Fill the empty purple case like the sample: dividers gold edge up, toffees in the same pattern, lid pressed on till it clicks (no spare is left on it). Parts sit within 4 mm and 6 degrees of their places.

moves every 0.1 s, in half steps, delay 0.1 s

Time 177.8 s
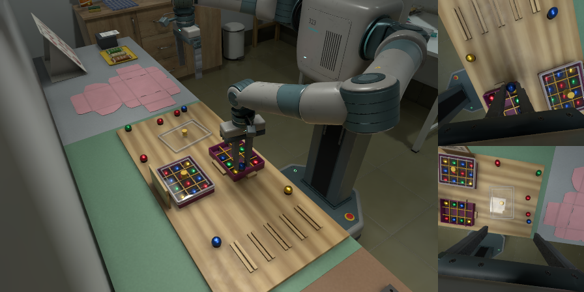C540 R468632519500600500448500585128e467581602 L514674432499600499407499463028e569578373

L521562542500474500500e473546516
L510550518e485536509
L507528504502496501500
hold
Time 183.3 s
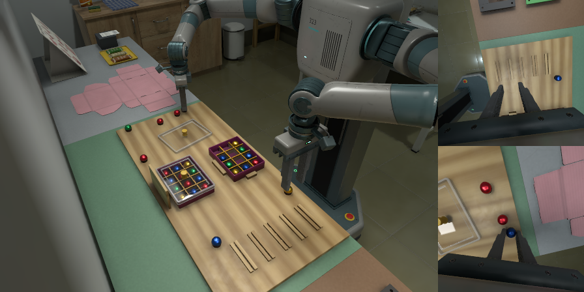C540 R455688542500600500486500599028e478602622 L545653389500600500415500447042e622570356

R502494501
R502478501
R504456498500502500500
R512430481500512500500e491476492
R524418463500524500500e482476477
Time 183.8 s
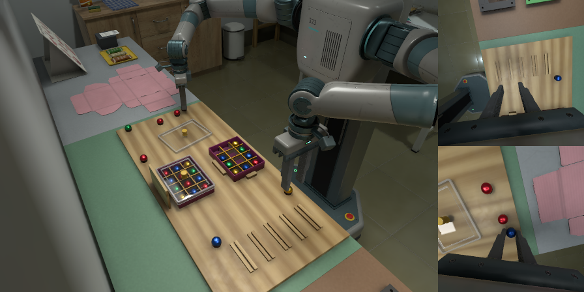C540 R455685541500600500486500599027e478601622 L545653389500600500415500447042e622570356

R543430435502536501500e467482451
R558452412503542499500
R568476396501544498500
R571490391500546500500
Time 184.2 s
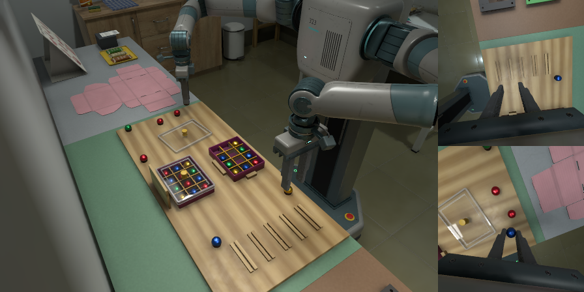C540 R461674532499600500504500600027e474598616 L545653389500600500415500447042e622570356

R572496390498546499500
R572498390498546499500
R572498390498546499500e463516379
R572498390500546500500
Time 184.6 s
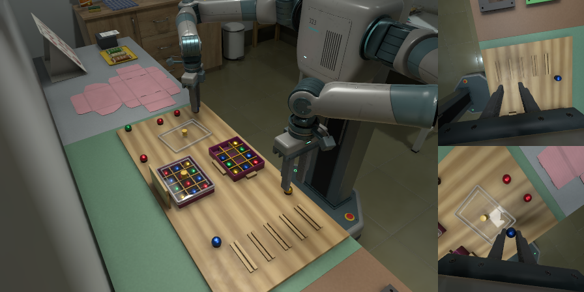C540 R472673514500600501530499595027e466601598 L545653389500600500415500447042e622570356

R571498391500546500500
R573498392500546500500
R573500392497546501500
R574500391497546501500
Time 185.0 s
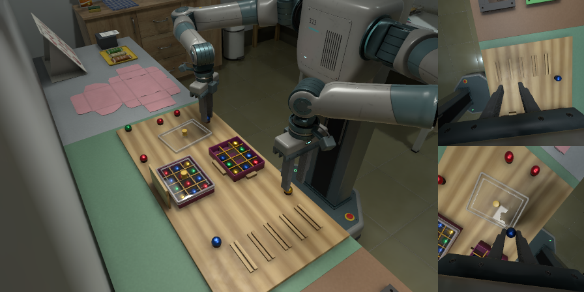C540 R484673495500600501554499584027e462604576 L545653389500600500415500447042e622570356

R571506391497546501500
R568514396500546500500e510524372
R554538418500542500500e514534403
R537558445499536502500e516544437
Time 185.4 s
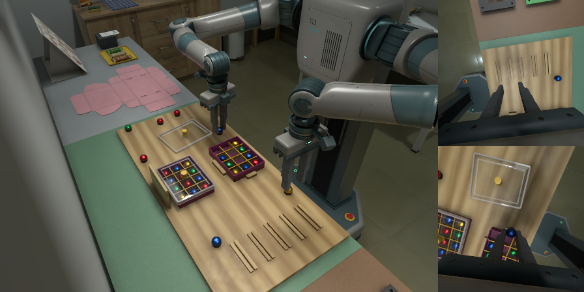C540 R496674477500600501575499566027e462608554 L545653389500600500415500447042e622570356

R520560472497524501500e514542471
R508546491
R503526499
hold
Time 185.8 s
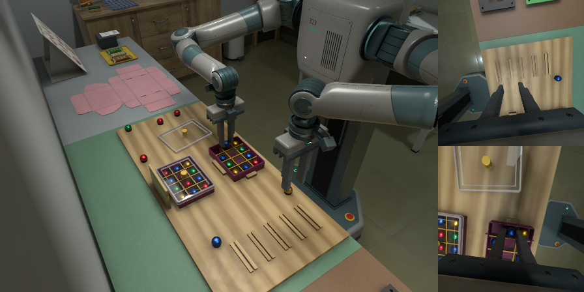C540 R501683469500600501585500553027e464614545 L545653389500600500415500447042e622570356

hold
hold
hold
hold
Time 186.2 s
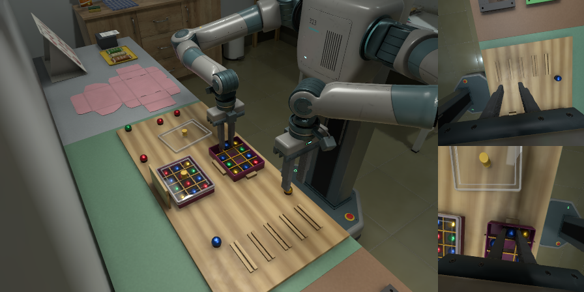C540 R501685469500600500585500553027e465615545 L545653389500600500415500447042e622570356

hold
hold
R500498504
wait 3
R499498502500500500515
hold
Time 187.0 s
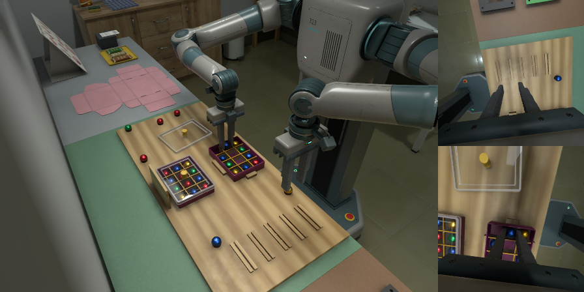C540 R501685469500600500585500553027e464615546 L545653389500600500415500447042e622570356

hold
hold
R501494503
R499480502
R490462501
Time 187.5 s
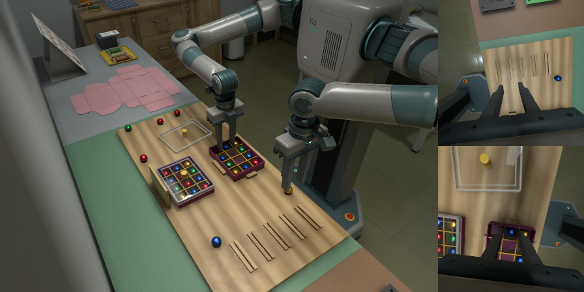C540 R501684469500600500585500553042e464615546 L545653389500600500415500447042e622570356

R459452498 L501498503
R423452494
R392466491
R375480487
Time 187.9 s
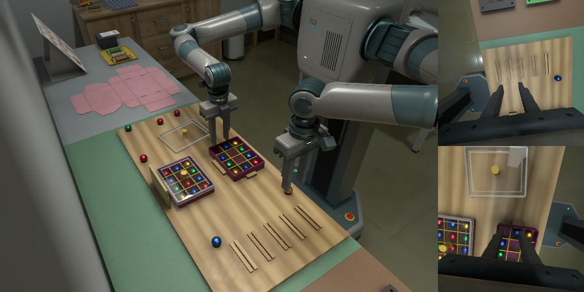C540 R493677468500600500585500553042e463611547 L545653389500600500415500447042e622570356

R371492487
R369496486
R369496486
R369498486
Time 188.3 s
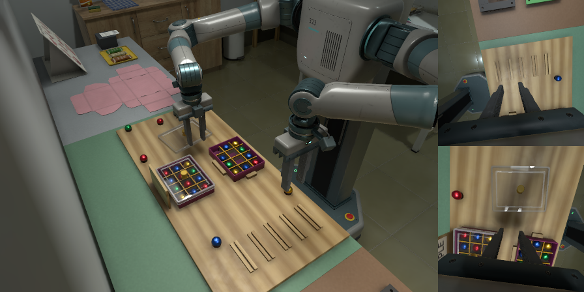C540 R471676465501600501585499553042e462607550 L545653389500600500415500447042e622570356

R369498486
R369498486
R369498486
R369502486
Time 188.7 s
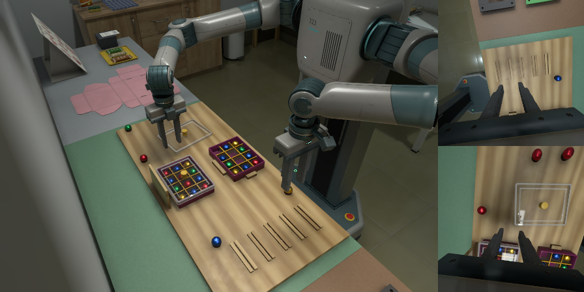C540 R449676463501600501585499553042e462605547 L545653389500600500415500447042e622570356

R372512485
R383522487
R415536491
R452540498
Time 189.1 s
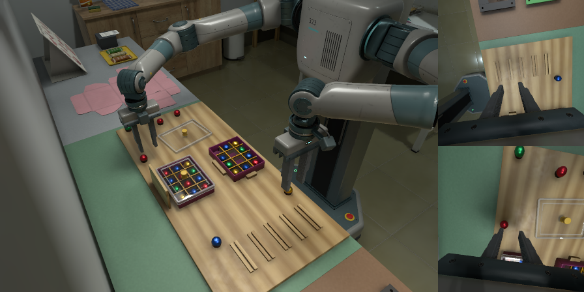C540 R428678460502600500585498553042e464604538 L545653389500600500415500447042e622570356

R481532500
R494516501
hold
hold
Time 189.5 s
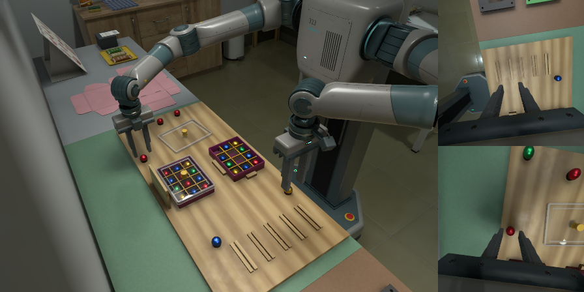C540 R424683459501600500585499553042e465607533 L545653389500600500415500447042e622570356

hold
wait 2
R502518501
R502534501
R503534499
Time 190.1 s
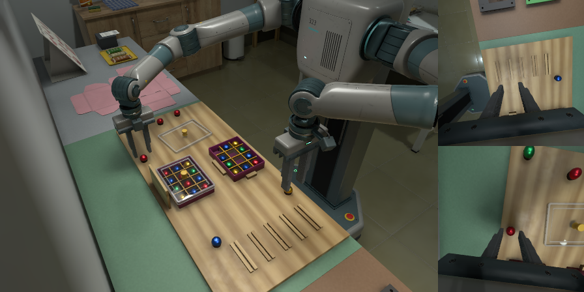C540 R424684459500600500585500553042e465607533 L545653389500600500415500447042e622570356

R502518501
hold
hold
R501498503500502500480
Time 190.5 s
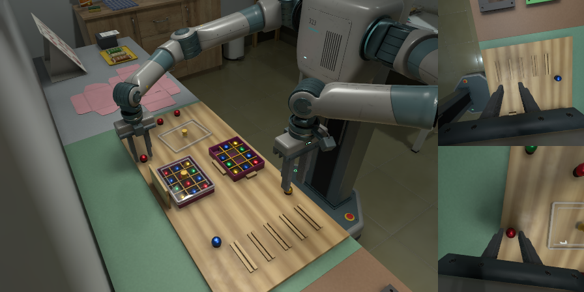C540 R424688459500600500585500553042e466609532 L545653389500600500415500447042e622570356

hold
hold
hold
R503488502
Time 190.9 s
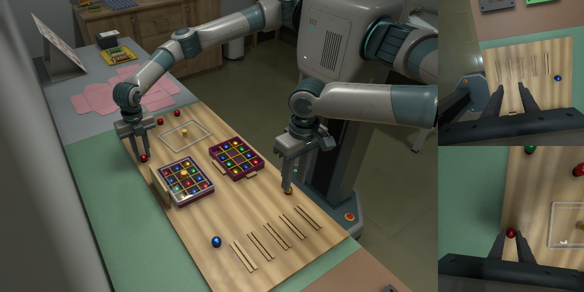C540 R424688459500600501585499552027e466609532 L545653389500600500415500447042e622570356

R503468502500500500495
R516440501
R538418500
R570418497
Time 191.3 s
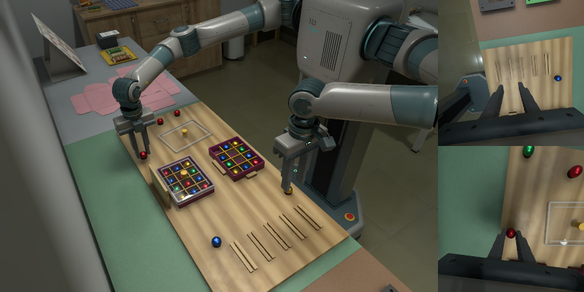C540 R425682459500600501585500552027e466607533 L545653389500600500415500447042e622570356

R599436494
R620462493
R631482491
R637494490
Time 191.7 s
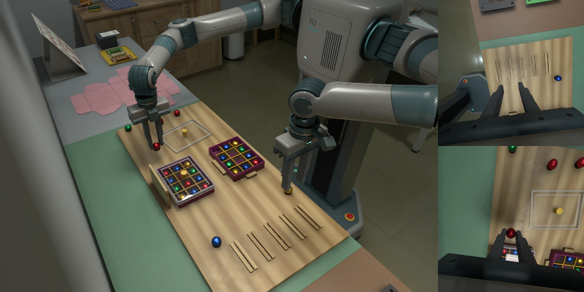C540 R441672457499600500585501552027e463603539 L545653389500600500415500447042e622570356

R637498490
R638500491
R638500491
R640500489
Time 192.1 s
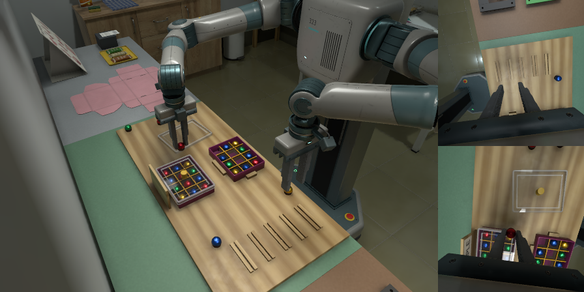C540 R464672455499600500585500552027e463604541 L545653389500600500415500447042e622570356

R638500488
R638500488
R637500490
R637504490
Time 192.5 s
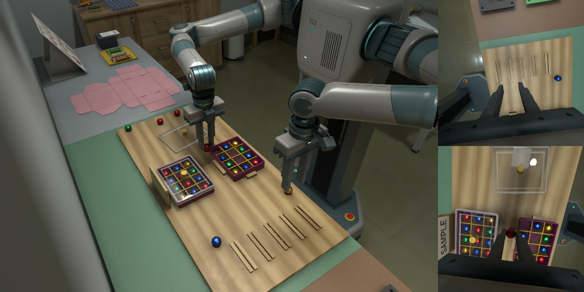C540 R487672453500600501585500552027e465606536 L545653389500600500415500447042e622570356

R634512490
R616530493
R586554495
R550564499498500499500
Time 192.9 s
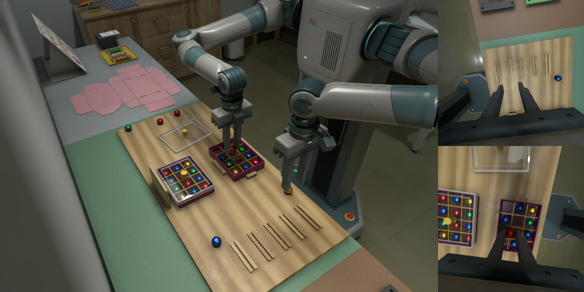C540 R508675451500600501585500552027e468610527 L545653389500600500415500447042e622570356

R523558501
R508538503
hold
hold
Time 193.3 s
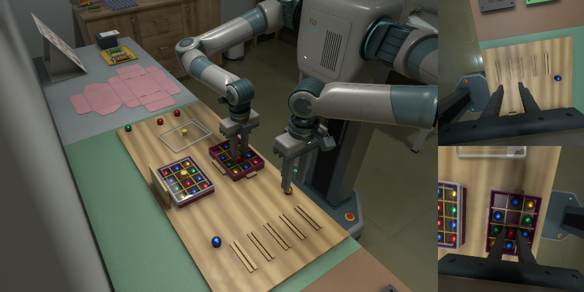C540 R512685451500600500585500552027e471616525 L545653389500600500415500447042e622570356

hold
hold
R501498503500500500515
hold
hold
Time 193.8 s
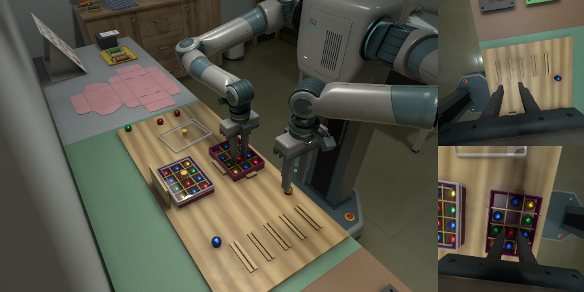C540 R512685451500600500585500552042e471617525 L545653389500600500415500447042e622570356

hold
R501494503
R497478505
R491460514
R470452540
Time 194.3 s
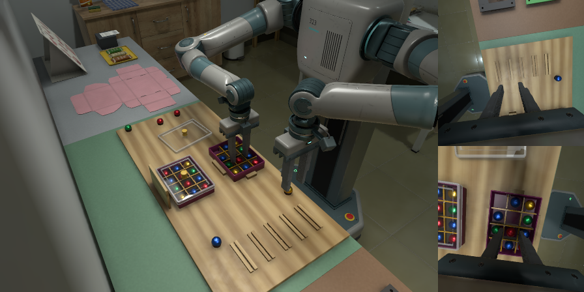C540 R512683451500600500585500552042e470616525 L545653389500600500415500447042e622570356

R449458569
R428472594
R421484606
R418492611
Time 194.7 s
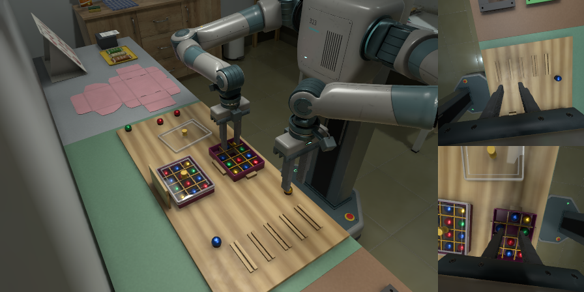C540 R503677462500600500585500552042e466612536 L545653389500600500415500447042e622570356

R418498611e480482632
R418498611
R418500611
R418498611
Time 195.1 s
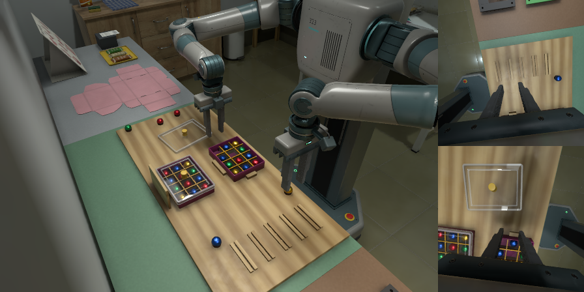C540 R489676481500600500585500552042e462609558 L545653389500600500415500447042e622570356

R418500611
R418498611
R418500611
R417498608
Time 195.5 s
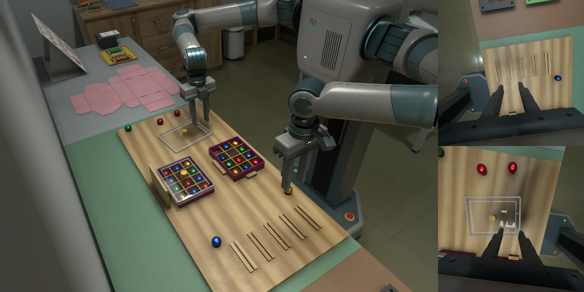C540 R475676499500600500585500552042e463606581 L545653389500600500415500447042e622570356

R417498608e527480603
R417498608e531478597
R417500608e532478591
R420508608
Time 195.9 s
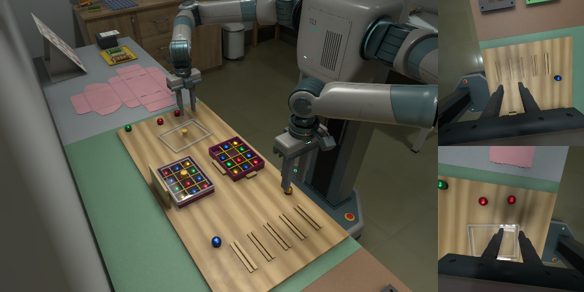C540 R460676517501600500585500552042e467603600 L545653389500600500415500447042e622570356

R424518601
R445530576
R467538545
R487530520
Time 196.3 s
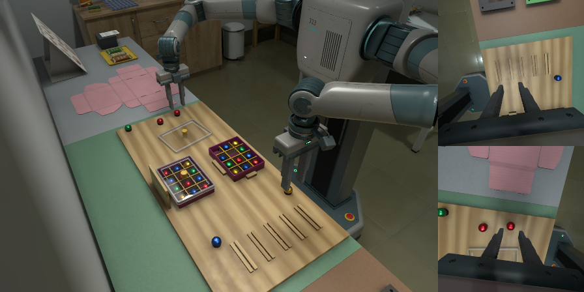C540 R448680533501600500585499552042e473602613 L545653389500600500415500447042e622570356

hold
hold
hold
hold
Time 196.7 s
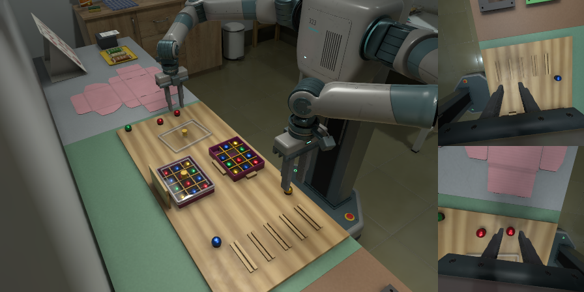C540 R447683534500600500585500552042e474603614 L545653389500600500415500447042e622570356

hold
R503498499
R502498497
hold
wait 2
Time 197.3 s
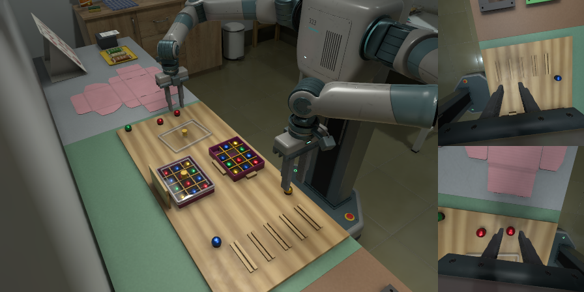C540 R447683534500600500585500552042e473603614 L545653389500600500415500447042e622570356

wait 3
R503516499
R503532499500498500500
R503534499
hold
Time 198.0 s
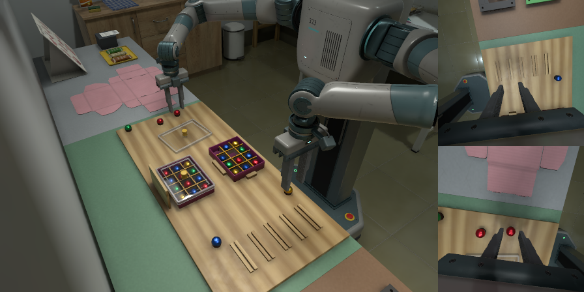C540 R447686534500600500585500552042e473604613 L545653389500600500415500447042e622570356

hold
hold
R502498501499500502480
R502498501
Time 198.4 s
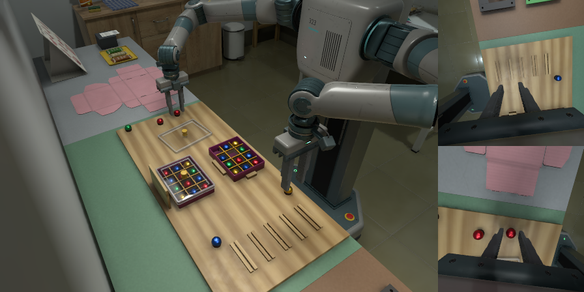C540 R447688533500600500585500553042e473605613 L545653389500600500415500447042e622570356

hold
hold
R502494501500500500494
R503476499
